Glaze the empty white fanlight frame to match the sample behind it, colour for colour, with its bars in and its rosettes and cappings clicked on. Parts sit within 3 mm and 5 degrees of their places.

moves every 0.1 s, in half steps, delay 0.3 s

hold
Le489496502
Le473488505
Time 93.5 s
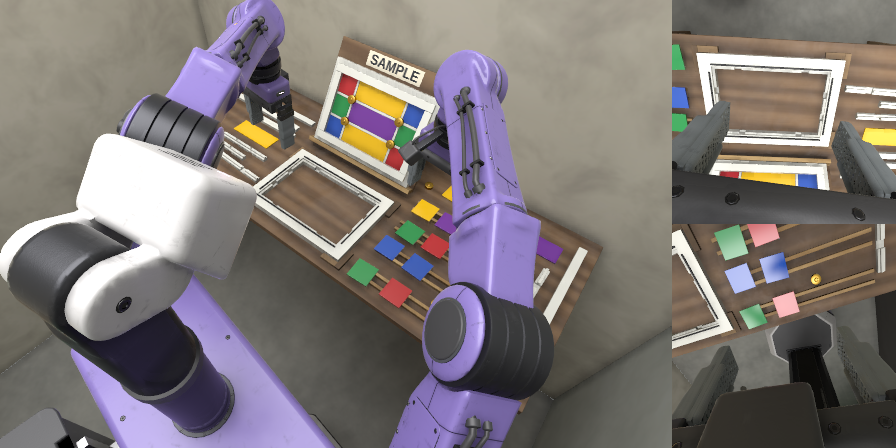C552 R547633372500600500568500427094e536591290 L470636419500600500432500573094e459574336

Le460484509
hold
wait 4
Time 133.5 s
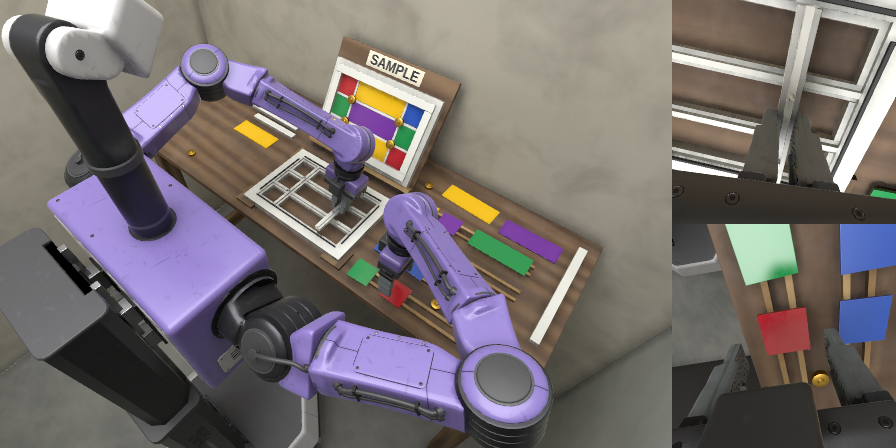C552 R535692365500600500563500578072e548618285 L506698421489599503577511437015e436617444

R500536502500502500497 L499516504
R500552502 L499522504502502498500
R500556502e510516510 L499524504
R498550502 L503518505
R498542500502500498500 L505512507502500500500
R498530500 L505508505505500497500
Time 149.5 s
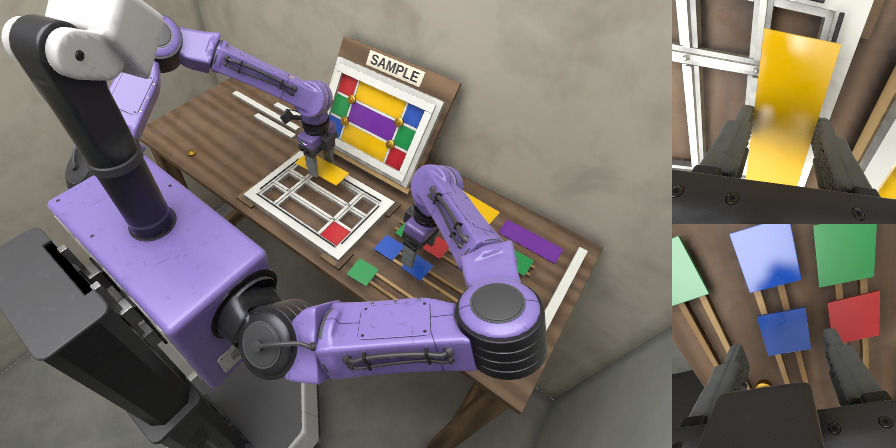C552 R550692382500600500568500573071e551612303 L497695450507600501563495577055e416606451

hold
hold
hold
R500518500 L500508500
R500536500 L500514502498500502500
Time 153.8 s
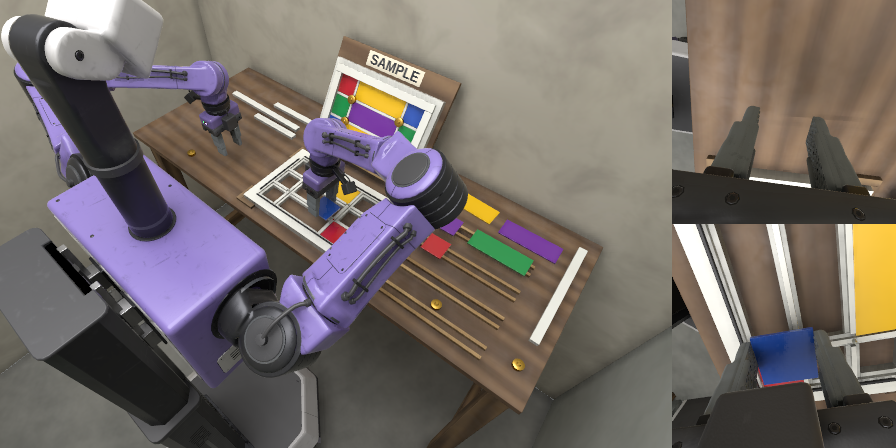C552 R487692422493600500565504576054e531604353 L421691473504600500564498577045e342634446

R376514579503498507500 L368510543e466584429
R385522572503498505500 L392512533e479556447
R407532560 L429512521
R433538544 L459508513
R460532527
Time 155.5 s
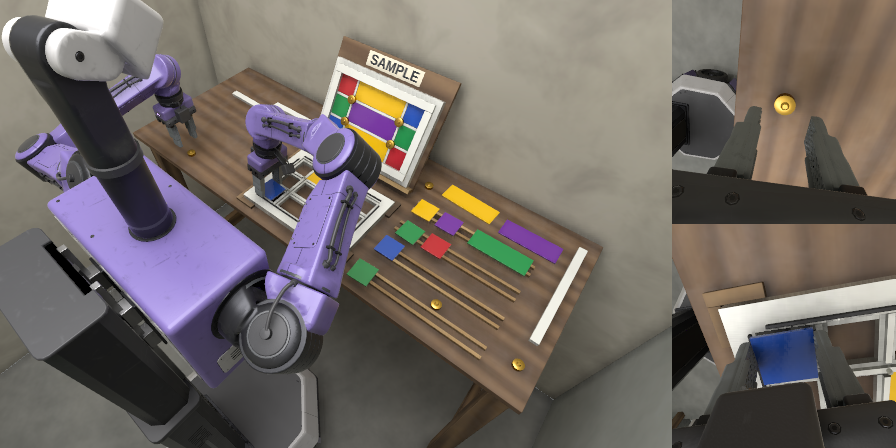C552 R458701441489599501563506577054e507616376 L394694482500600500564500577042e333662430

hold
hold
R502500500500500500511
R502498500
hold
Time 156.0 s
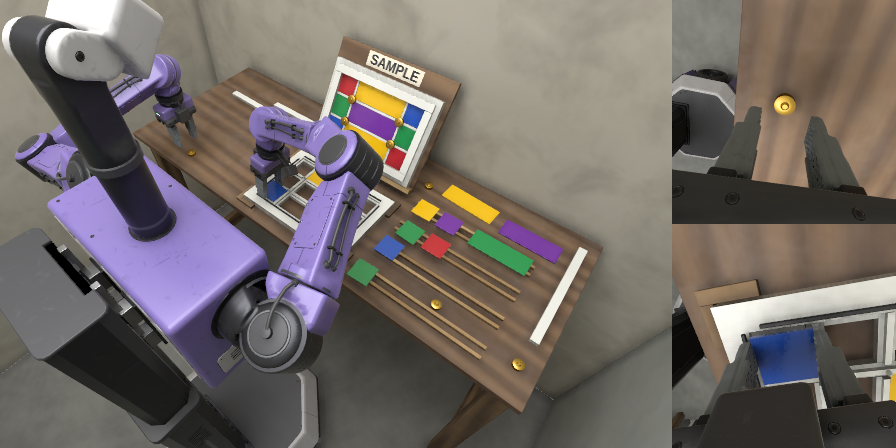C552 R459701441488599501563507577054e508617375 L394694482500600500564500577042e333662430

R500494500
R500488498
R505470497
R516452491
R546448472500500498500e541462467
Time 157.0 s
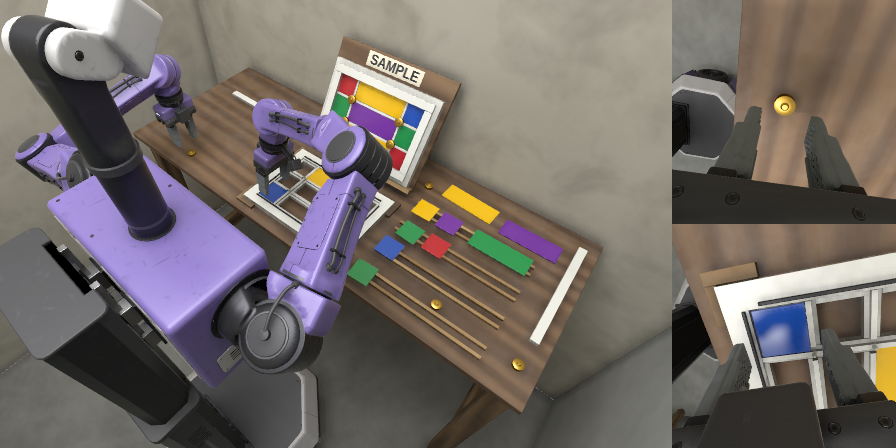C552 R466694437490599501563506577068e516610369 L394694483500600500564500577042e333662430

R636498415497500493500e585482404
R638500414497500493500e577486400
R638500416497500493500e572492397
R638502414497500493503e567496392
R638502414497500493500e561502391
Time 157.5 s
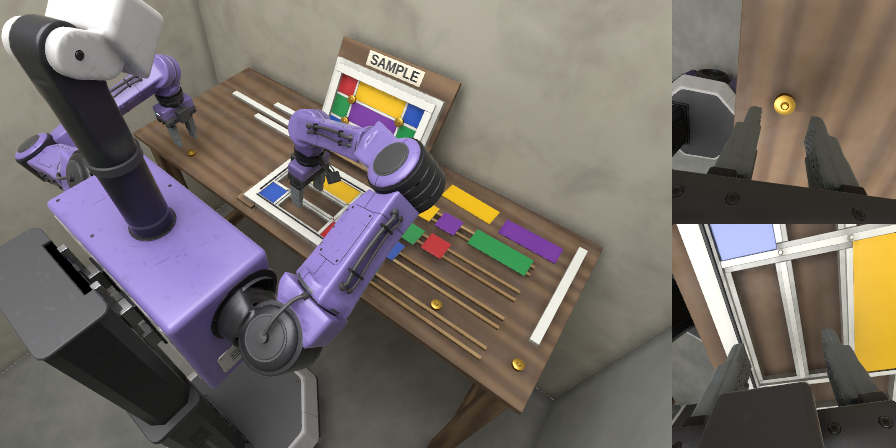C552 R493692421494600501564503577068e533605352 L394694482500600500564500577042e333662430

R638502416497500493500e555506390
R635500417499500494500e549512391
R626502422499500494500e540514395
R610502431499500494500e531516410
R588502445
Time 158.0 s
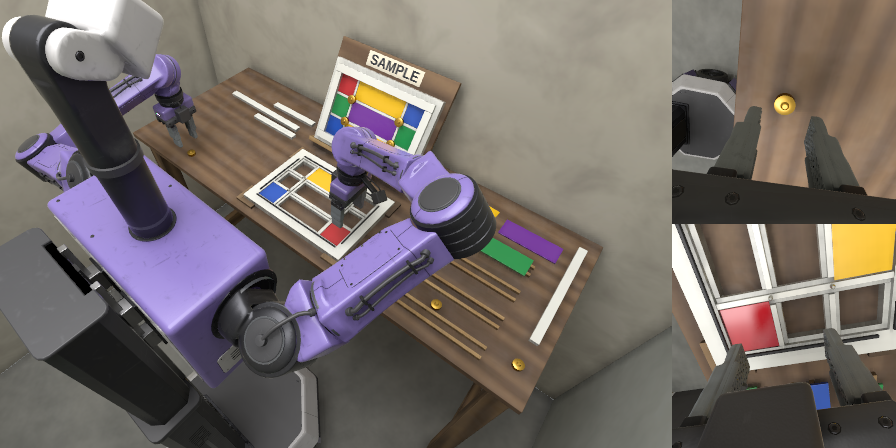C552 R515692408497600501564501577071e544605332 L394694482500600500564500577042e333662430

R558502464
hold
hold
R505500497
hold
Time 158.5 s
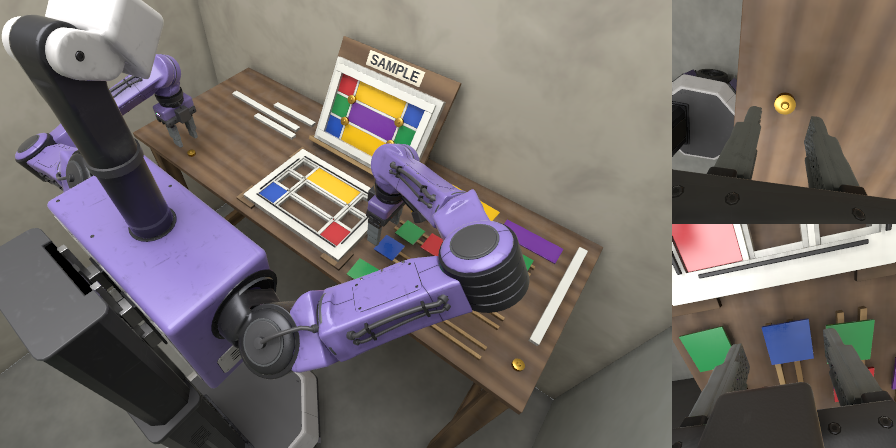C552 R533692397499600501564500577071e549608319 L394694482500600500564500577042e333662430

hold
R502518498
R502536500498500500500
R502552500
R502554500498500500497
R500550498
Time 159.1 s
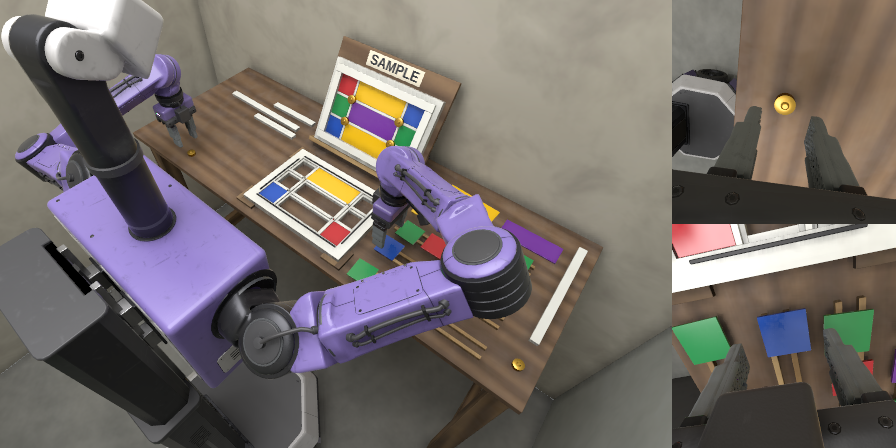C552 R534695396500600500564500577071e549608319 L394694482500600500564500577042e333662430

R500542498500500500497
R500532498
R500524500e505516505
R500514500
R498508500500500500460
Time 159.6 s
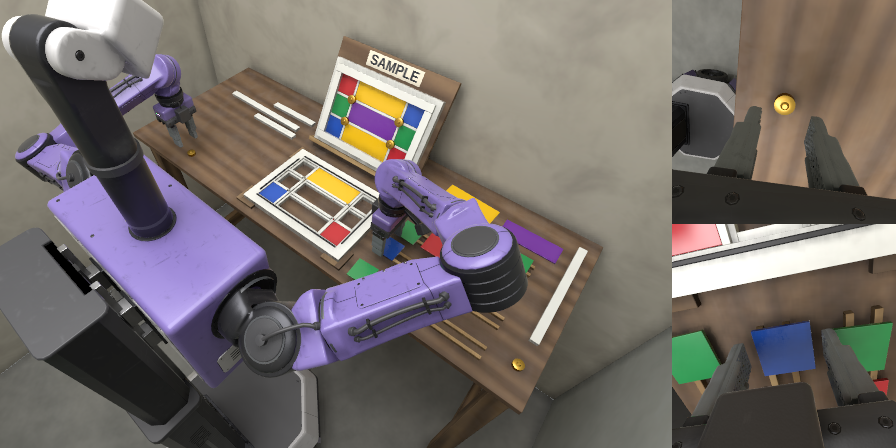C552 R534703396500600499564501577068e550611323 L394694482500600500564500577042e333662430

R500502498500500498460
R498500498500500498490
R498500498500500500490
R498500500500500500490
R500500500
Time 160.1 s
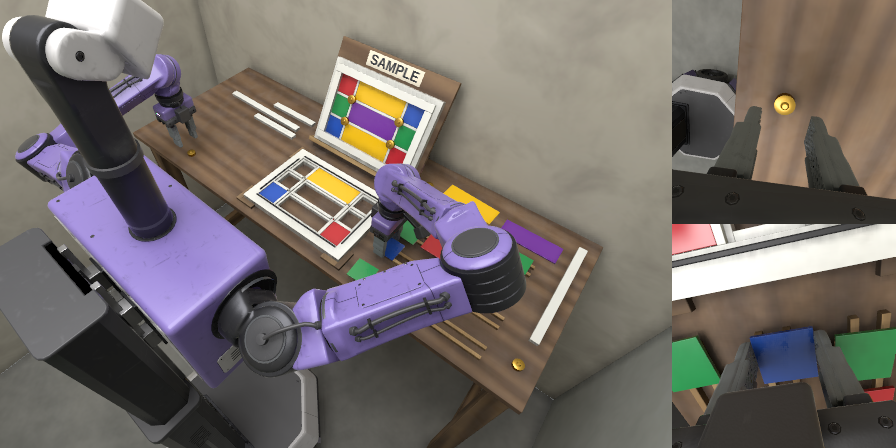C552 R534704396501600499564500577054e550613323 L394694482500600500564500577042e333662430

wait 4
R500486500
R500468502
R493446517502500500500
R484432540504500501500
R472436572508500501500
R461450601509500504500e477488571
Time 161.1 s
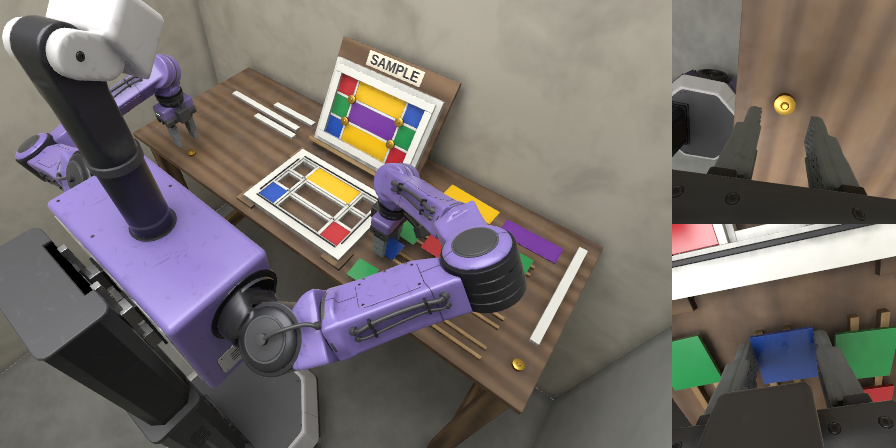C552 R534702396501600499564500577054e550611322 L394694482500600500564500577042e333662430

R453472621511500504500e475502591
R449488631511500504500e471514600
R448506629513500505500
R452520617511500504500
R462534593512500502500
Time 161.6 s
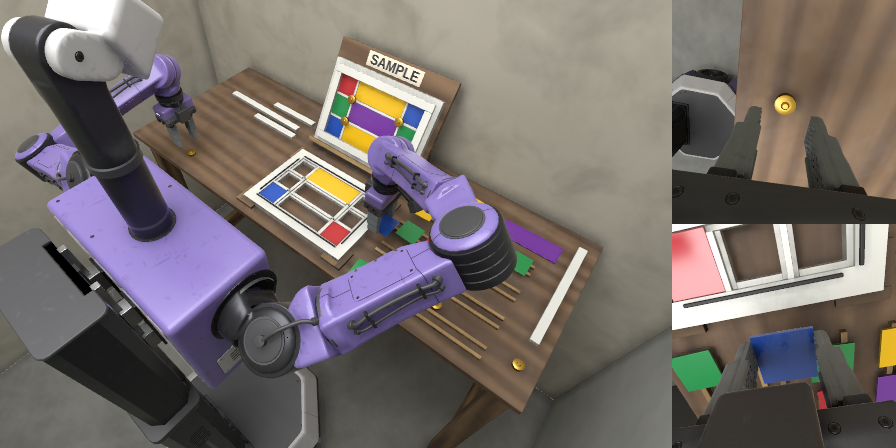C552 R529692411499600504564498577054e545608334 L394694482500600500564500577042e333662430

R473540566508500501500
R485534538
hold
hold
hold
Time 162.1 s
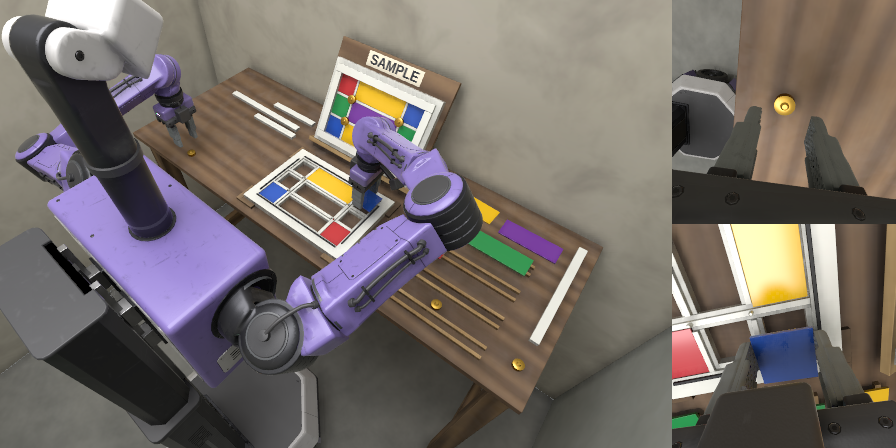C552 R521697430497600509564495577054e540613348 L394694483500600500564500577042e333662430

hold
R502508500
R502514498
R502518498500498502500
R502514498
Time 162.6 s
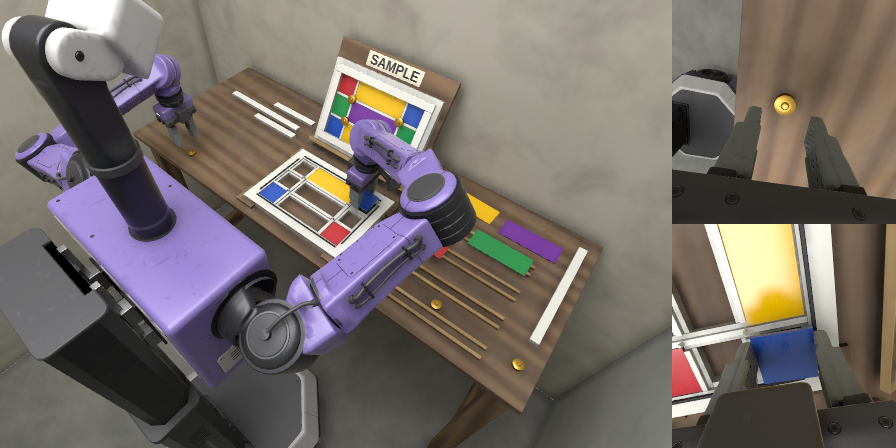C552 R521699431497599510564494577054e540614349 L394694482500600500564500577042e333662430

R501510494
R501506492500500500500
R502502490
R501500492
hold
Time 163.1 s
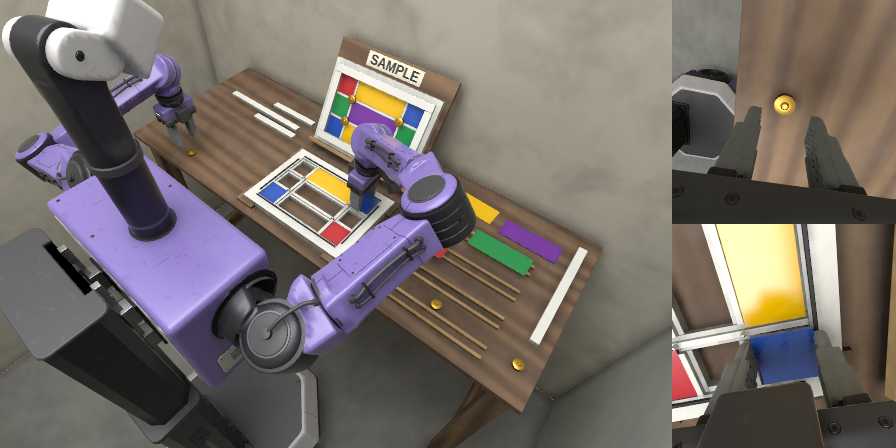C552 R521701431496599510563495577054e540615349 L394694482500600500564500577042e333662430

R500500498500500500511
hold
R500498498
R500494500
R500488500
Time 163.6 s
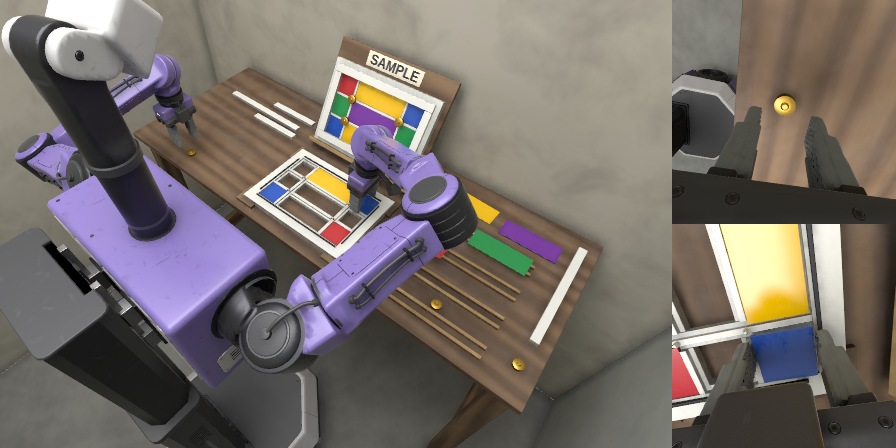C552 R521701430497599510563494577065e541615349 L394694483500600500564500577042e333662430

R502472498e501492492
R507454493498500500500e503484484
R533448474496502499503e512480466
R560452452492504497504e520480449
R588468431491506496500
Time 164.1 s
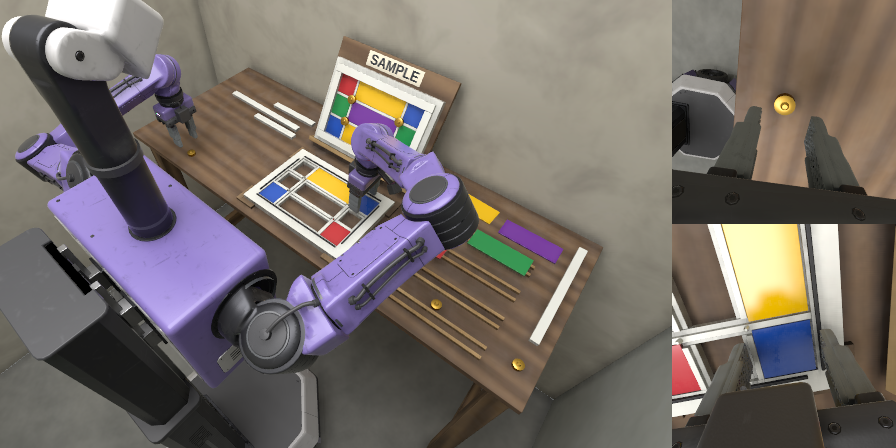C552 R521698429497599510563494577065e541614348 L394694483500600500564500577042e333662430

R602482419489506496500
R607492416488506498500
R602496419488506498503
R586498431490506498500e523506443
R569500444492504497500
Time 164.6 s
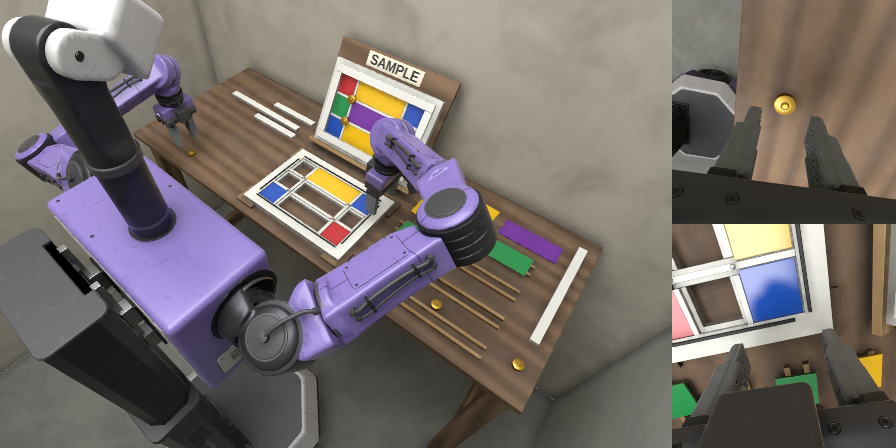C552 R535692419499600505566497575069e545611337 L394694482500600500564500577042e333662430

R546500462
hold
hold
R502500498498500500500 L500500500
hold
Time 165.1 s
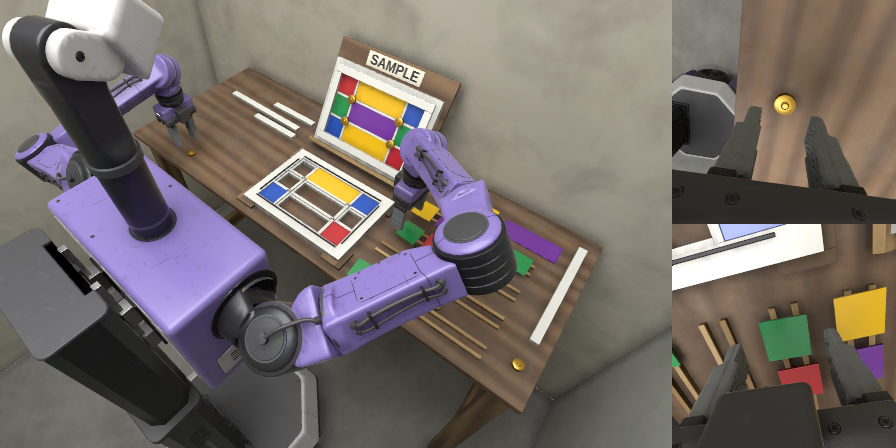C552 R548692409500600501567499574072e549612328 L394694482500600500564500577042e333662430

R500500500
hold
R500504500
R500518500
R500536500500500500497
R502550500
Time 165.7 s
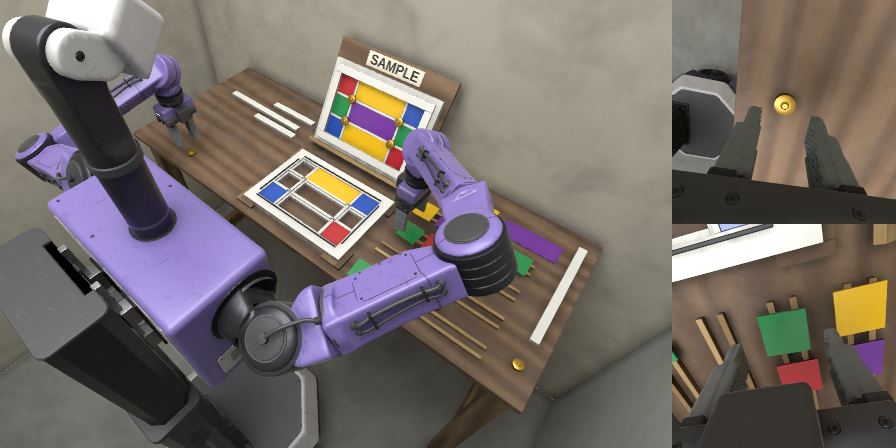C552 R548692408500600500567500574072e549612328 L394694482500600500564500577042e333662430

R502554498
R502550498
R500544498
R500532500
R500524500
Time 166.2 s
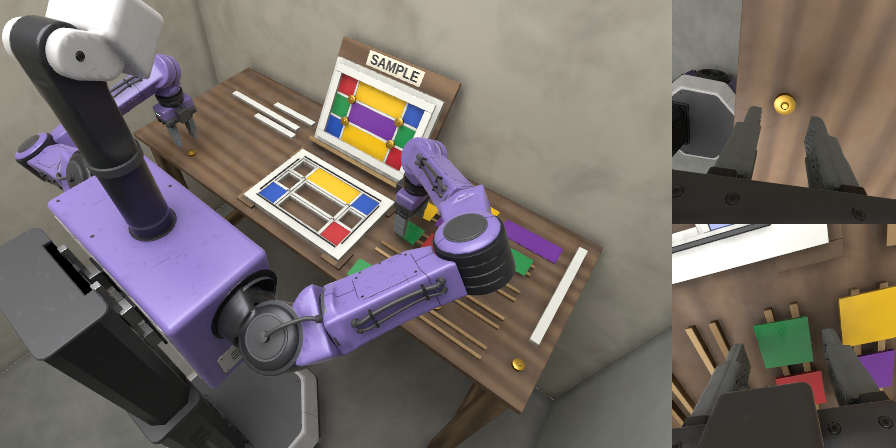C552 R549701408500600500567500574069e549614330 L394694482500600500564500577042e333662430

hold
R500506500500500500460
R498502500500500500460
R498500498500500500460
R498500498500500500490
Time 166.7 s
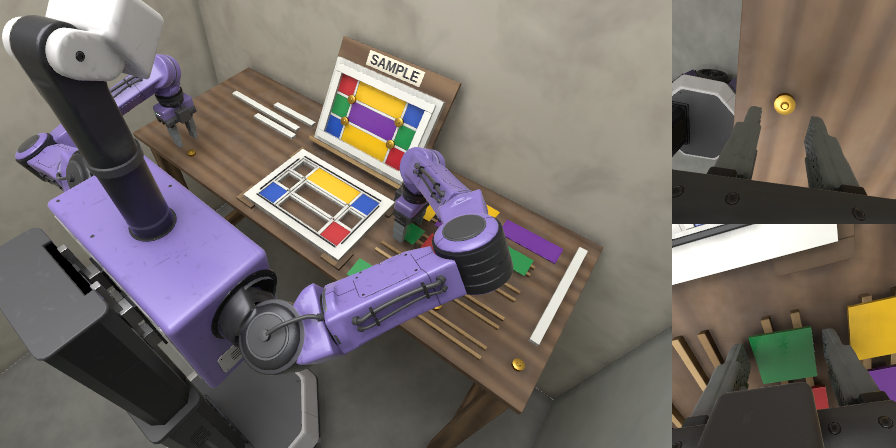C552 R549704408500600500567500574061e549616331 L394694482500600500564500577042e333662430

R498500498500500500490
R500500500500500500490
R500500500
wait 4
R500484500e503502494
R496466501e500490490
R479444506502500500500
R455432512504500501500
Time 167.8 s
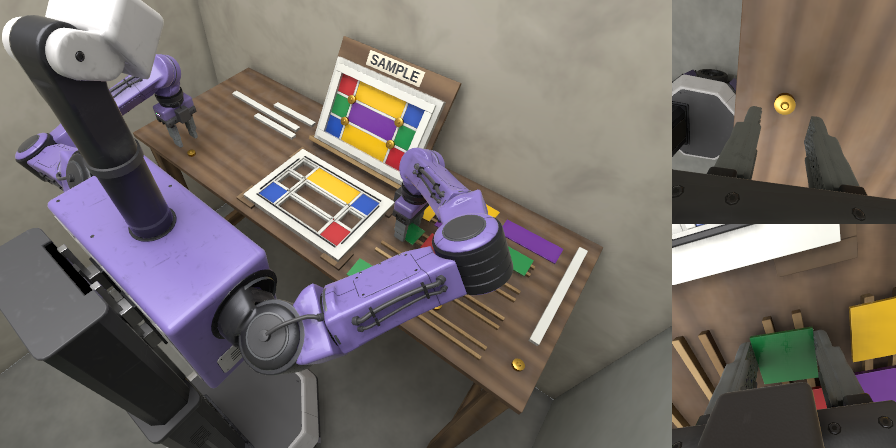C552 R548704408500600500567500574054e550616331 L394694482500600500564500577042e333662430

R421436522506498501500
R391452531508496503500
R371472537509494504500e478474532
R362490540511494504500e476482542
R365506538511494504500e475490548
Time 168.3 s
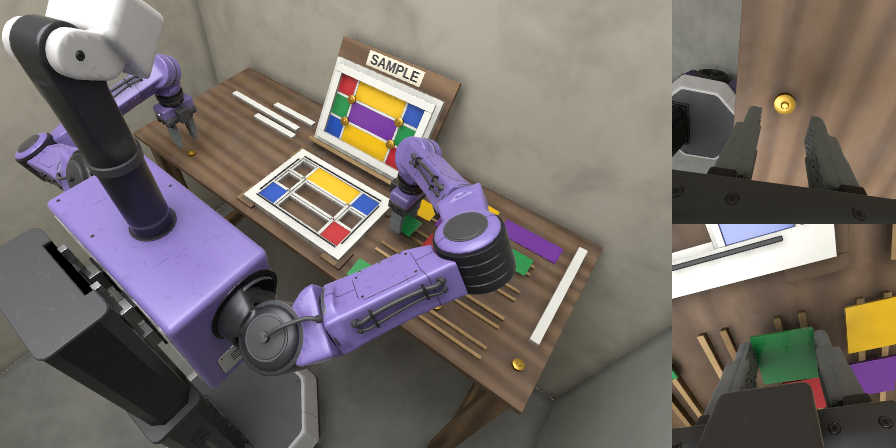C552 R540694411500600503567498574054e547610331 L394694482500600500564500577042e333662430

R373518535511494504500e474494552
R400532526e479502549
R427540519e484508542
R457534510e493512527
Re497508514
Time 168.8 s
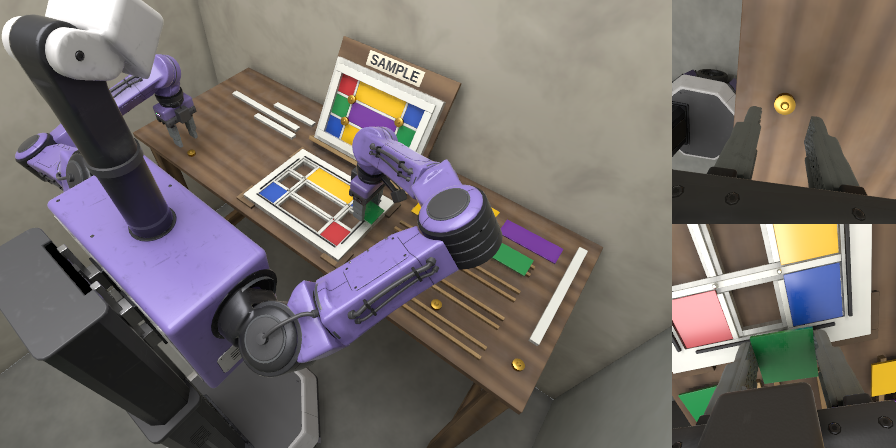C552 R518694417498600508564495576054e543608339 L394694482500600500564500577042e333662430

R493510503502500500500
hold
hold
R500500500
hold
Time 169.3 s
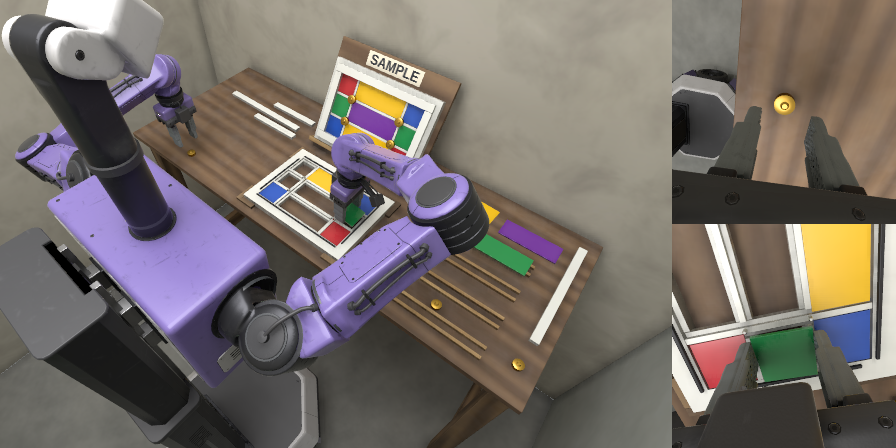C552 R511699419497599510564494577054e542609343 L394694482500600500564500577042e333662430

R500506498
R502512498500500502500
R502516498
R502514498
R501510494
R502504490
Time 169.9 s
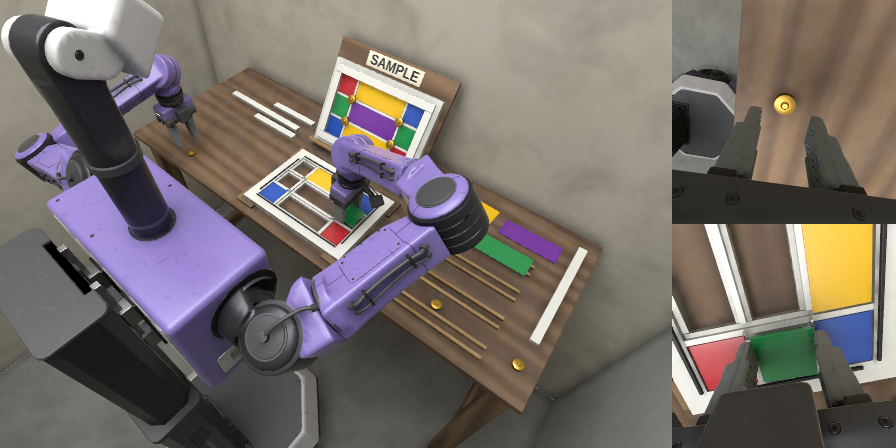C552 R510700419497599510564494577054e542610343 L394694482500600500564500577042e333662430

R500504490
R501504492
hold
R500500498500500500511
hold
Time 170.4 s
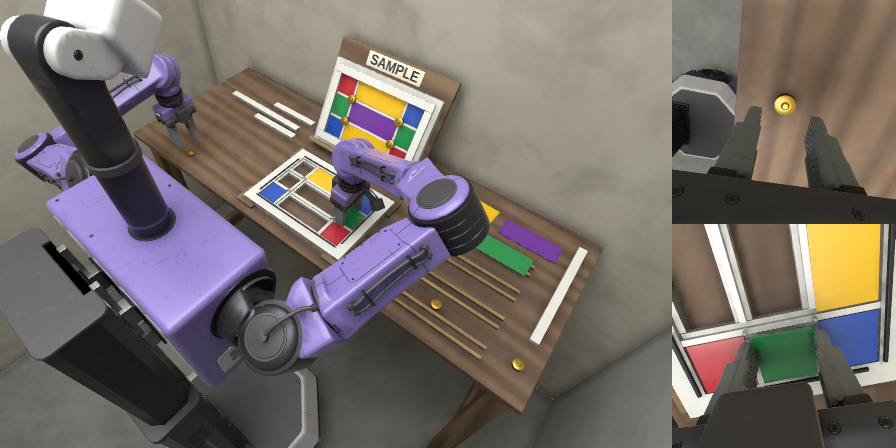C552 R511701418496599510564495577054e542610343 L394694482500600500564500577042e333662430

R500496498
R500494500
R500488500
R501470496
R501452484498498500503
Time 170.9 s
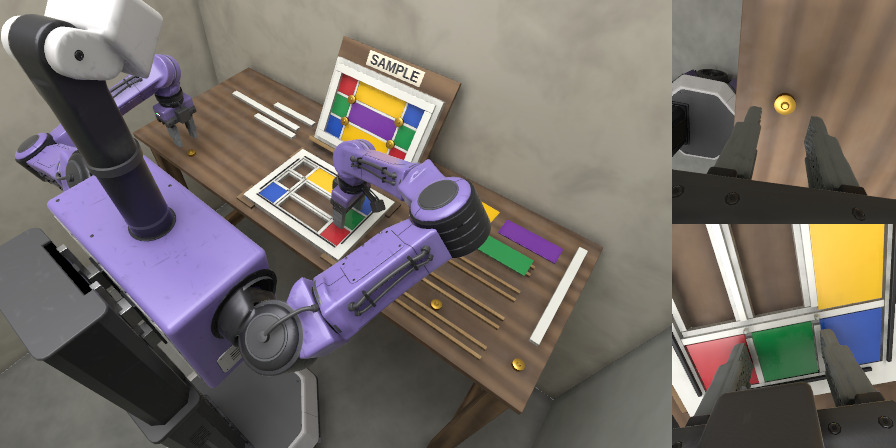C552 R511701417496599510564495577065e542610342 L394694482500600500564500577042e333662430

R507448450496496497500
R512454411494496497500e517472420
R519470375491494496500e525478397
R522482358489494496503e528486383
R523492352489494496500e522494380
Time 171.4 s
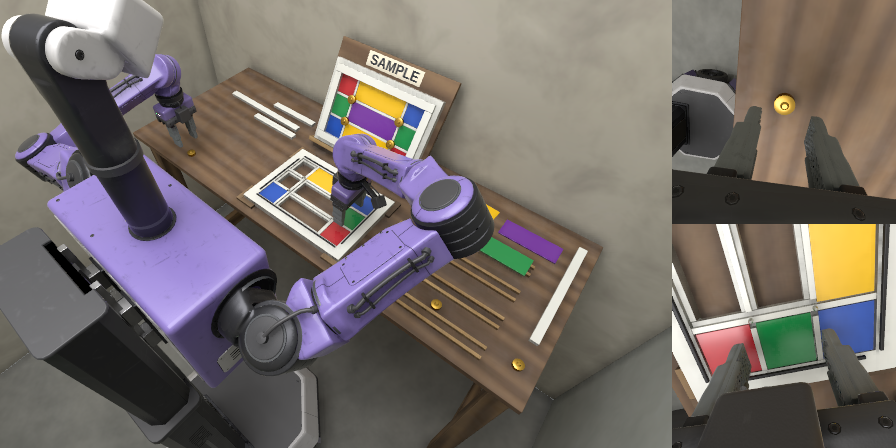C552 R511695414497600509563495577068e543606337 L394694483500600500564500577042e333662430

R520498357489494496500e518500381
R517500377488496498500e513506395
R513500399490496498500
R508502432
R503502462
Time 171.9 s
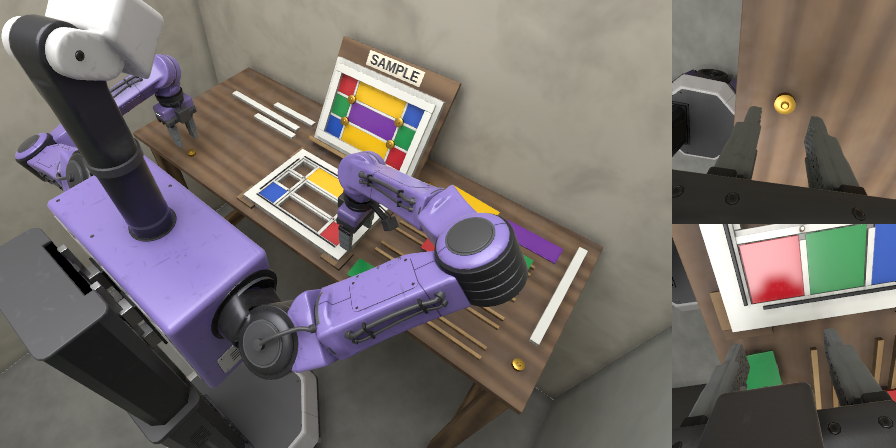C552 R515692389499600504560497580071e547604315 L394694482500600500564500577042e333662430

hold
hold
hold
hold
R502518498
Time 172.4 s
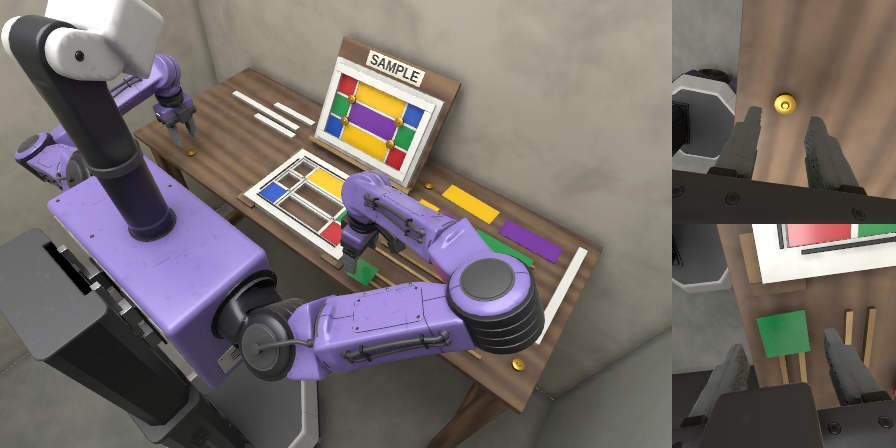C552 R517692379500600501559500581071e548606307 L394694482500600500564500577042e333662430

R502536498498500500500
R502552498
R502556500498500500497
R502550500
R500542500
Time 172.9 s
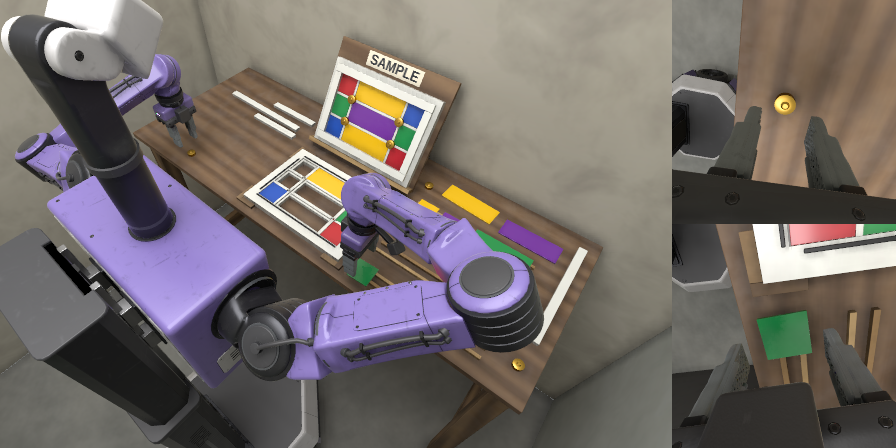C552 R517696379500600500559500581071e549606309 L394694482500600500564500577042e333662430

R500532498
R500522498e504514509
R502514500e506512501
R500506500500500500460
R500502500500500498460
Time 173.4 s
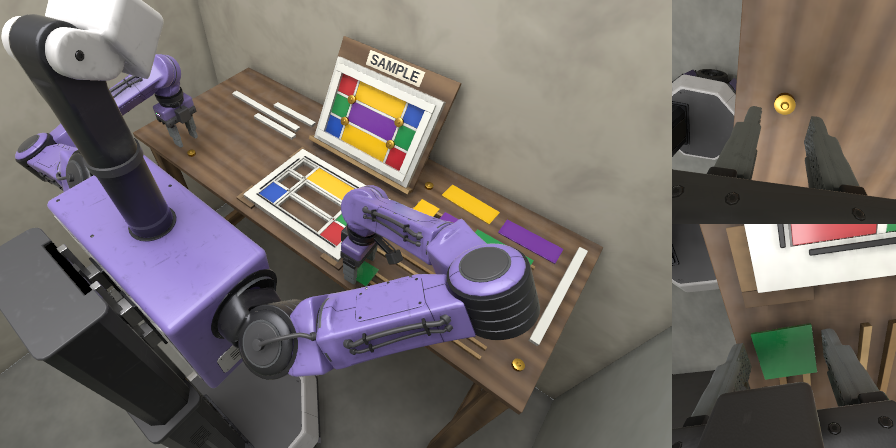C552 R517704379500600499559501581068e550609313 L394694482500600500564500577042e333662430

R498500498500500498460
R498500498500500500490
R498500498500500500490
R500500500500500500490
hold
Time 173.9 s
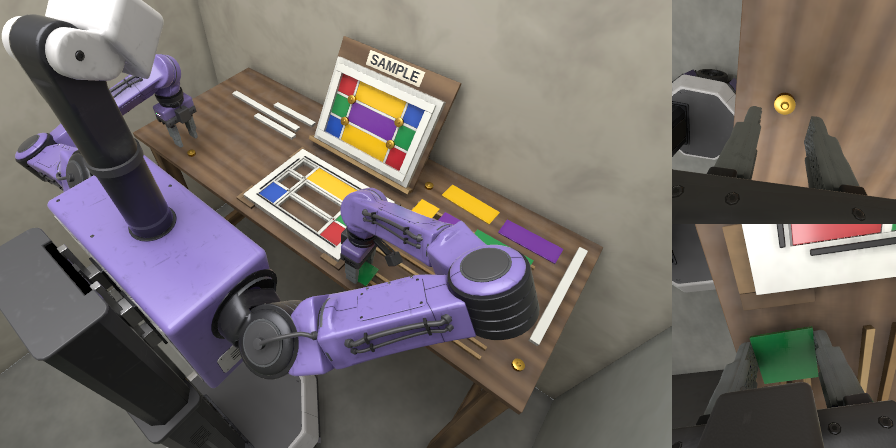C552 R517704378501600499559500581054e550610313 L394694482500600500564500577042e333662430

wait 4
R500482498
R497464504
R485442524502500500500
R469434549
R449440580504502501500e472462574
